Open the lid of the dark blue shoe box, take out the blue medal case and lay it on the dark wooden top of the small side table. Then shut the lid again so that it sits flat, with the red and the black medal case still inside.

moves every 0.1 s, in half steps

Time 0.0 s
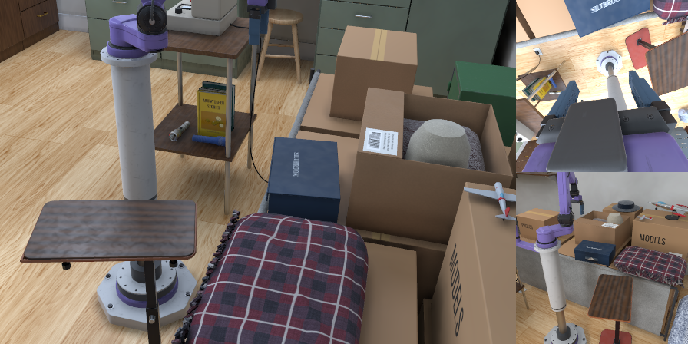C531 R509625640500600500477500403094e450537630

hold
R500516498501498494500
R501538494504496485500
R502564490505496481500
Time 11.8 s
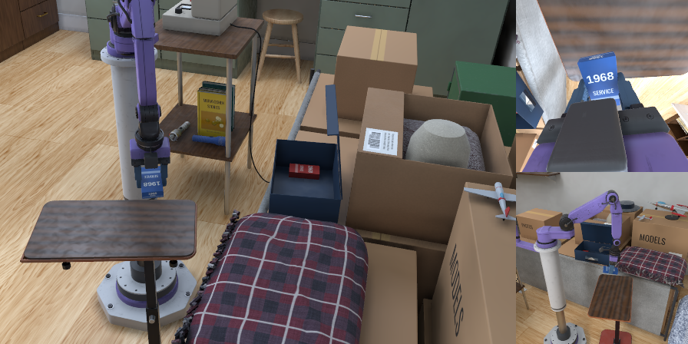C531 R440699557496599514402499481053e442576558

R427544448481524493500e424538472
R431566454479518495500e433560472
R445582465482514497500e445578472
R475582483488510499500
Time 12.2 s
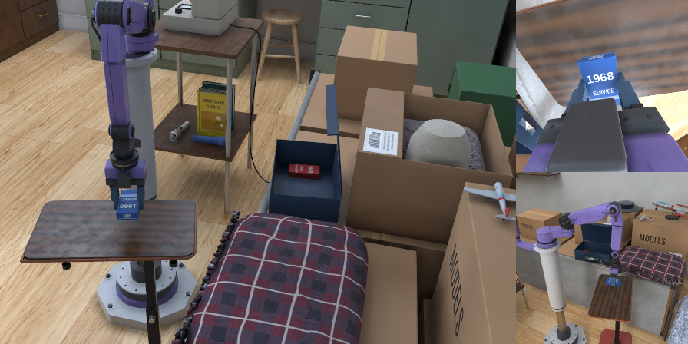C531 R428712550500600503400500492053e428587552

R496570493
R499554498
R500534498
R500522500
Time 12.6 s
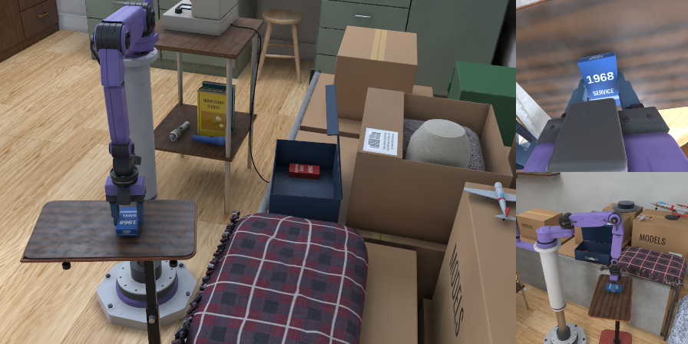C531 R428725549500600501400500494053e427600549

R502516500
R502514500
hold
R500506500
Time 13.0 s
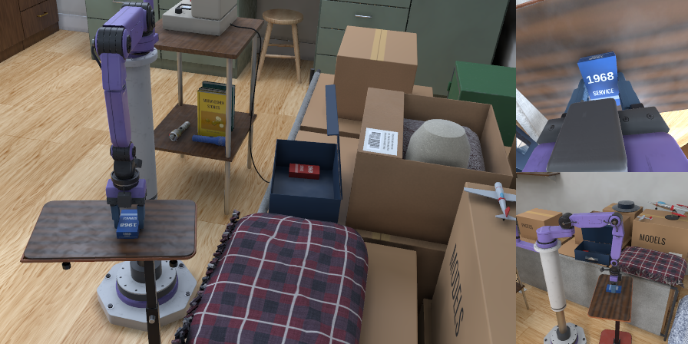C531 R428726549500600500400500494053e428602549

hold
hold
R500500500500500500500
hold
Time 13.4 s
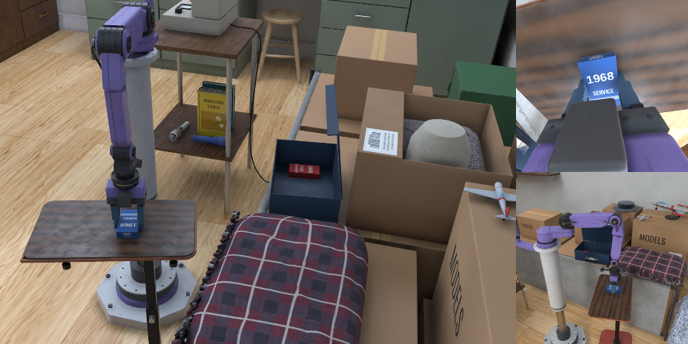C531 R428726549500600500400500494053e428602549

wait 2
R500500500500500500540
R500500500500500500540
R500500500500500500540
R500500500500500500529
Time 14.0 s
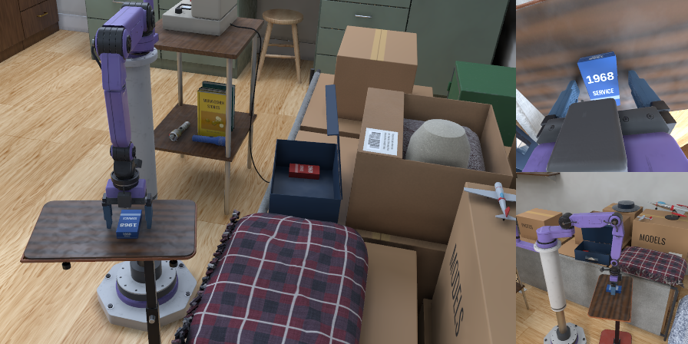C531 R428726549500600500400500494093e428602549

hold
hold
R500494500
R500474500500500498500
R500450502500498498500
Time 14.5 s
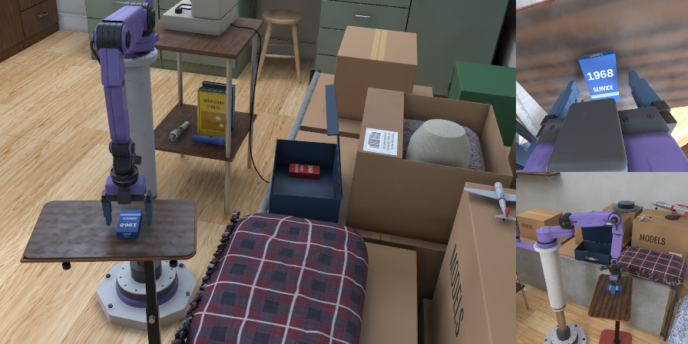C531 R428724549500600500400500494094e428599549

R503422503
R511408505500498500500
R522414512500494500500
R533424517500490500500
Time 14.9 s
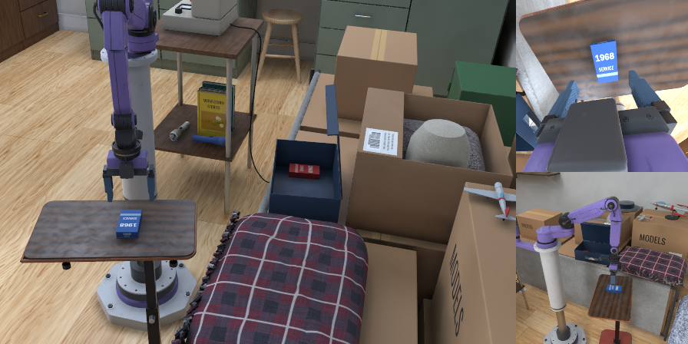C531 R431703551500600500400500490094e430581555

R531446516502490500500
R522472512502494500500e517472506
R516490508500496498500e511488499
R513494507500496498500e510492501
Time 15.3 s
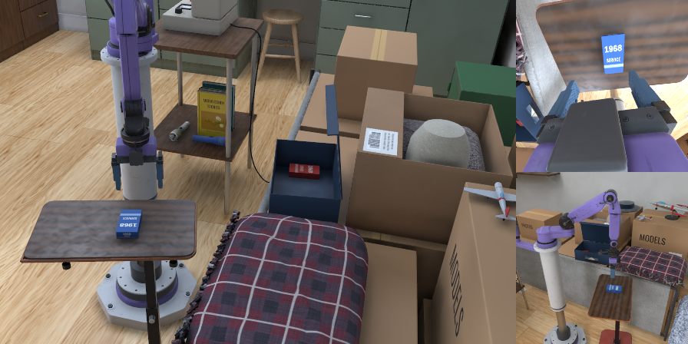C531 R436697553500600500401500485094e435573558

R513492507500496500500e511492505
R513492507502496500500e511492505
R515492508502496500500e511492505
R513492507500496500500e509492504
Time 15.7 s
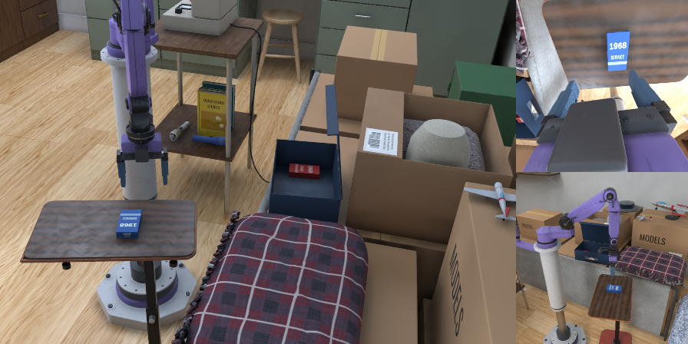C531 R438696554500600501401500483094e437571559

R513492507500496500500e509492506
R513492507500496500500e509492506
R512492509500496500500e509492506
R510492511502496500500e507492506
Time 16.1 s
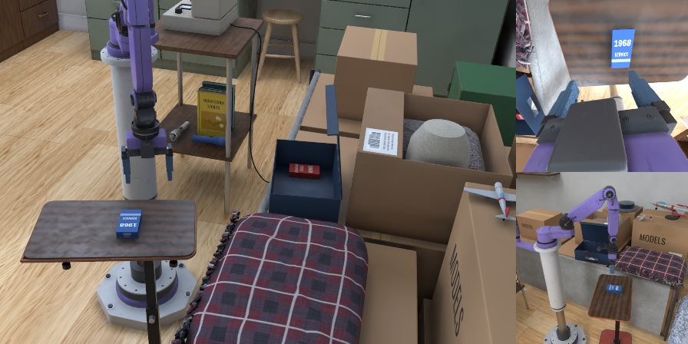C531 R441693556500600501402500479094e440569561

R506496508e503496505
Re498500500
hold
hold
R513496507502496500500
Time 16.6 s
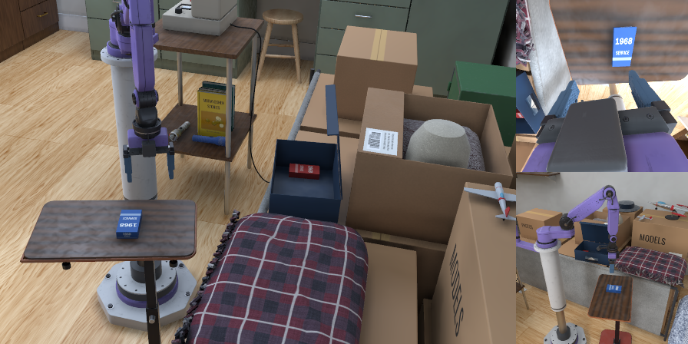C531 R442693557500600501402500479094e441569562

R527490515501492502500
R535486517501490502500
R555478527501482502500
R583468540501472502500
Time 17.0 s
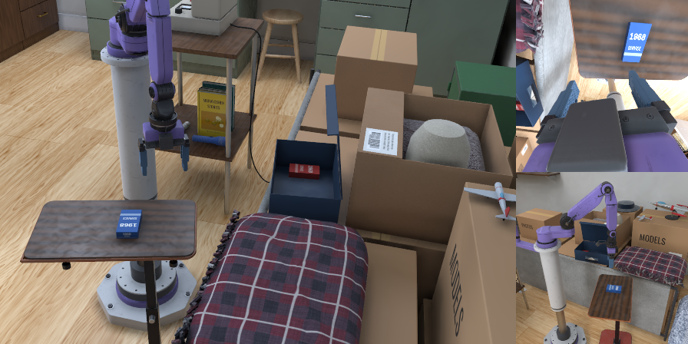C531 R453689562498600503406499467094e449566567

R597462548500468502500
R603460549498466500500
R605460550498466500500
R605460550497464497500
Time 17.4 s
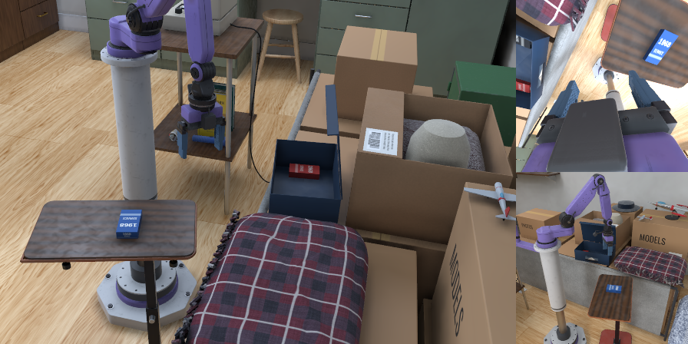C531 R476680573497600500417497444094e465558583

R605460550495464495500
R607460550495466495500
R607460548496468493500
R609460549496468491500
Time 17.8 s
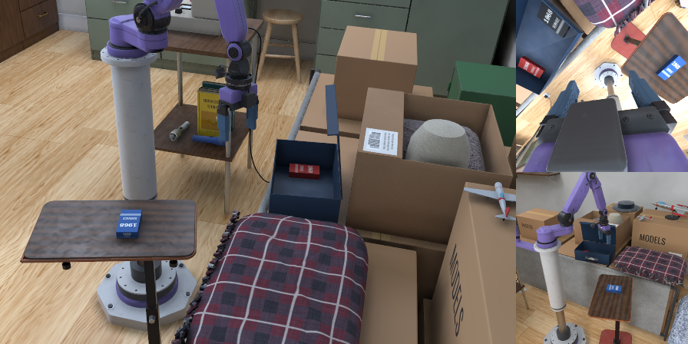C531 R500670583502600496435498424094e474553600

R609458551495468488500
R609458551495470488500e528490561
R609460549495472488500
R609464549495472486500
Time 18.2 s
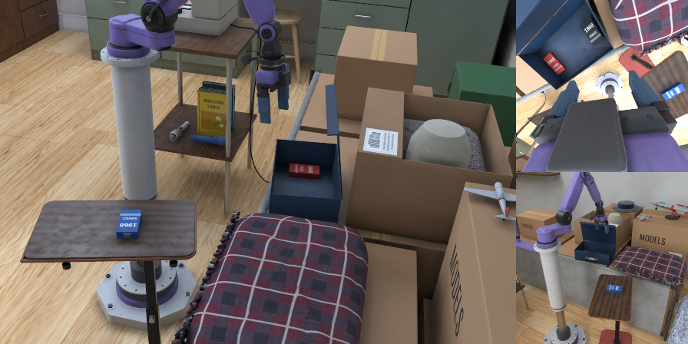C531 R521662593510599493451499413094e480551613

R607468550497472487500
R605474550497474489500
R605482550497474489500
R604488547497476487500
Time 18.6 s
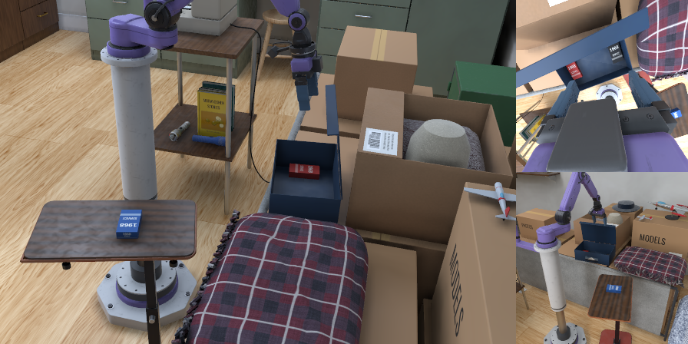C531 R545657604520598494470500404094e488553621

R602494547497478487500
R598500546497478487500
R583502540498480491500
R564502531499484496500
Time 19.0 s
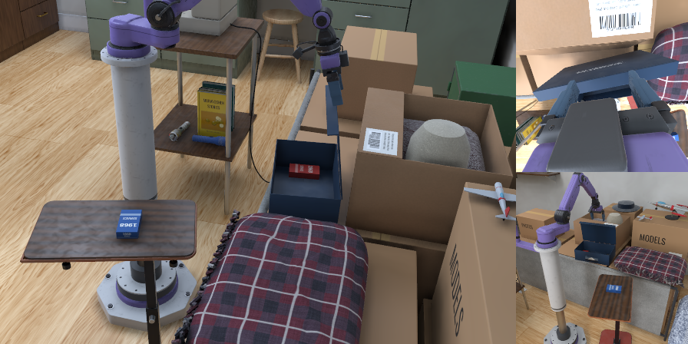C531 R568656614529596496488500401094e497561626

R537502518
R511500505500498498500
hold
hold
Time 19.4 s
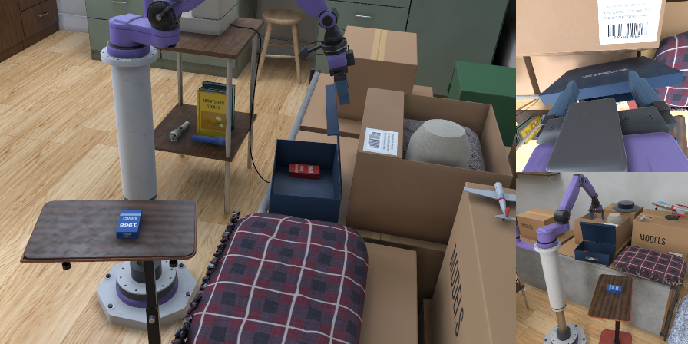C531 R571656615530595497491500400094e499563627

R504520499
R509540498
R507552498
R496556499500498500500
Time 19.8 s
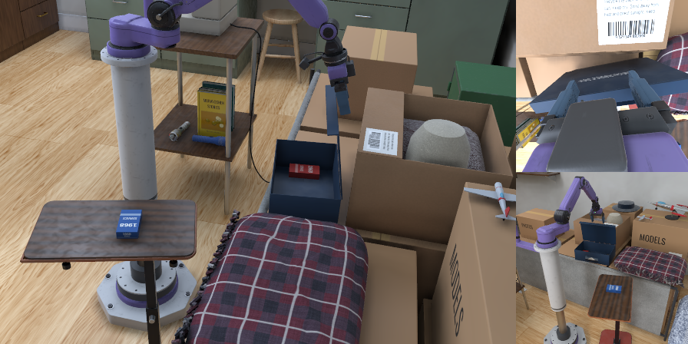C531 R572664615530595497491500400094e503568626

R470544503500498502500
R445528505500500506500
R431524505500500508500
R425530503501500511500
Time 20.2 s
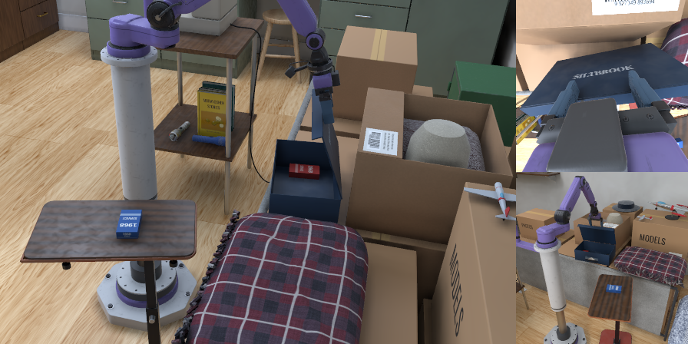C531 R560672616525597498491500400094e502567626

R424540505501500513500
R428548506500500515500
R434554506500500515500
R441558504501500513500
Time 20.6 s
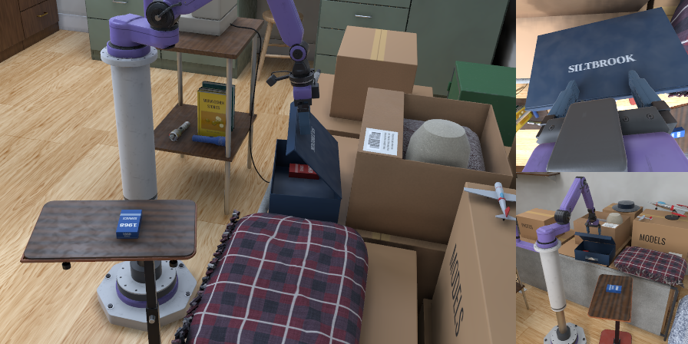C531 R546682618517599498491500400094e502568625

R452558502501500511500
R460558504501500511500
R468554502500500508500
R475550502500500506500
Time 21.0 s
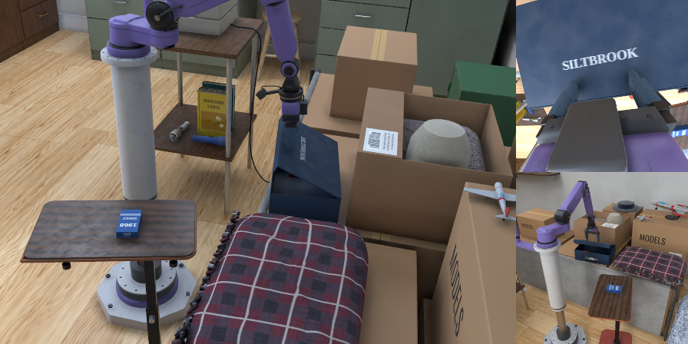C531 R536696618509600499491500400094e507575624

R479546501500500506500
R484542500500500506500
R489540501
R491538502501500502500
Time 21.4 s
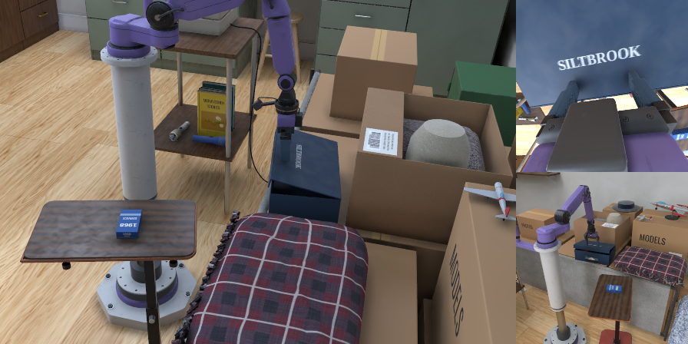C531 R533704619505600499491500400094e510583623

R494532500501500504500
R494526500
R496522501500500502500
R498520500
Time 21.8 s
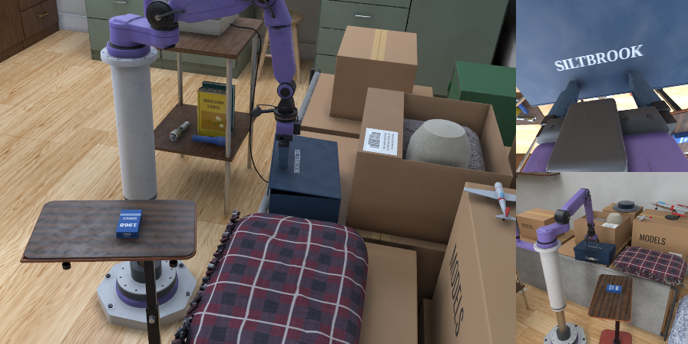C531 R532711619503600500491500400094e512589623

R498516500
R500510500500500502500
R500508500
R500508502
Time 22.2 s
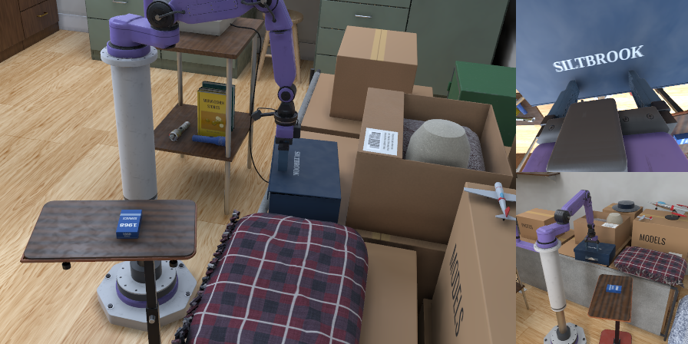C531 R532714619502600500491500400094e513591623

R500506500
R500504500
R500504500
R500504500
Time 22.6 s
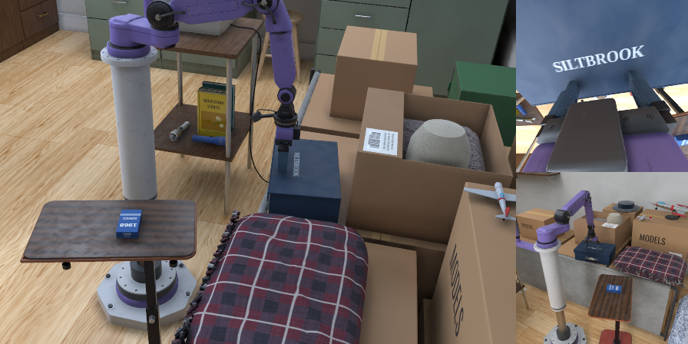C531 R532715619502600500491500400094e513593623

hold
R500502500
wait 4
R500504500
hold
hold
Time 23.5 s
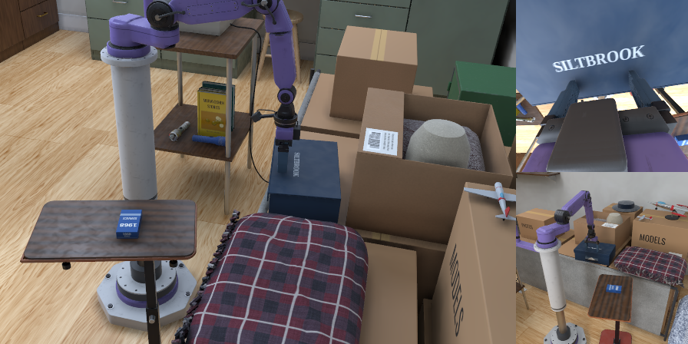C531 R532715619502600500491500400094e513593622

hold
hold
hold
hold
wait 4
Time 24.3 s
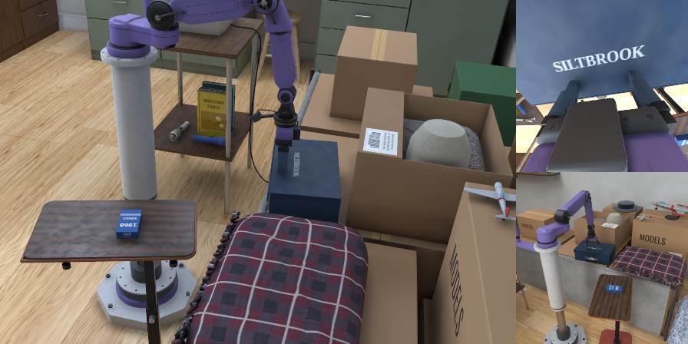C531 R531715619502600500491500400094e513593622

hold
hold
hold
hold
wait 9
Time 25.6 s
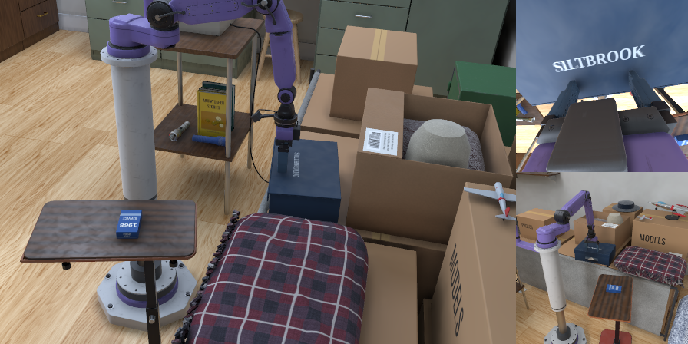C531 R531715619502600500491500400094e513593623

hold
hold
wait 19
R500482500
R498456500
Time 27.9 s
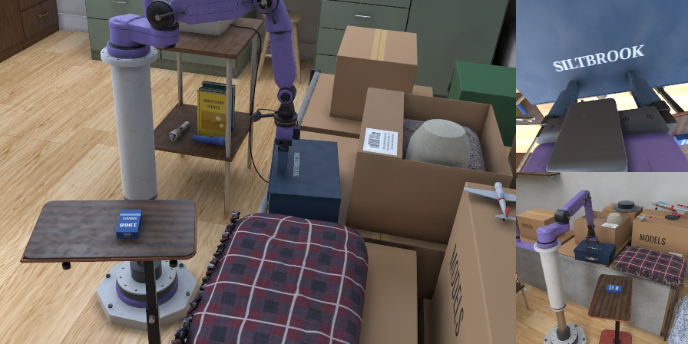C531 R531713619502600500491500400094e513591623

R490436499
R477424502
R458424504
R443430504
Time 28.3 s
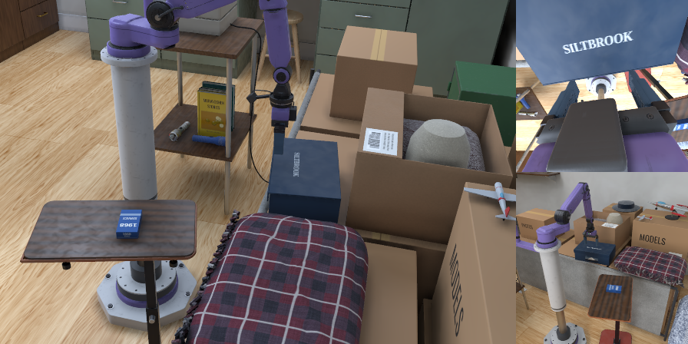C531 R526698619502600499491500400094e507576623

R437434504
R439440505
R451454504
R467468502
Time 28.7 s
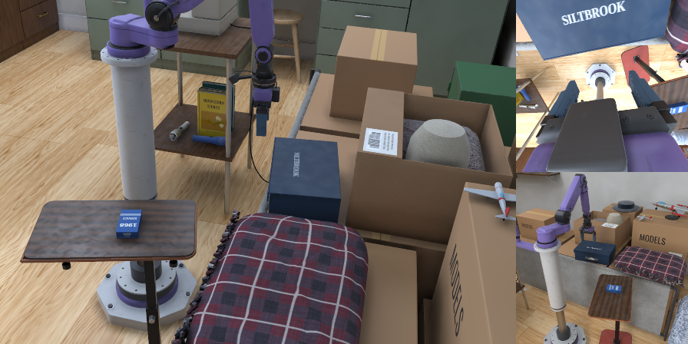C531 R514685620502600499491500400094e498562624

R483484502
hold
hold
hold
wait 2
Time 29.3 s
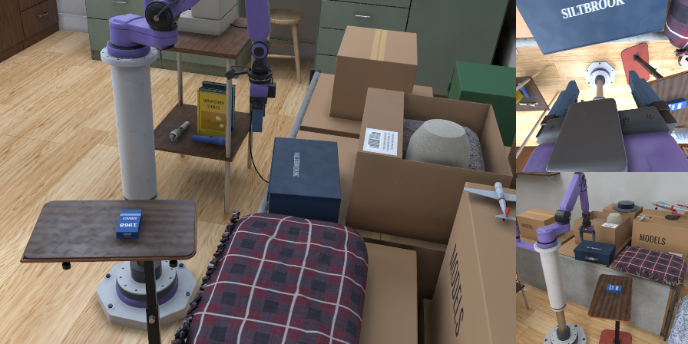C531 R511683621502600500491500400094e496560624

R500498498
hold
hold
hold
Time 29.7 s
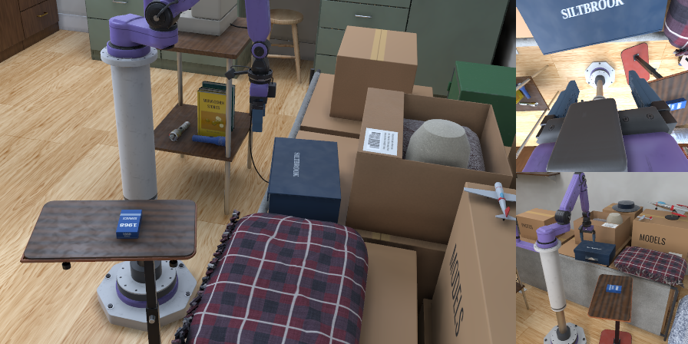C531 R512683620502600500491500400094e496560624

hold
hold
hold
hold
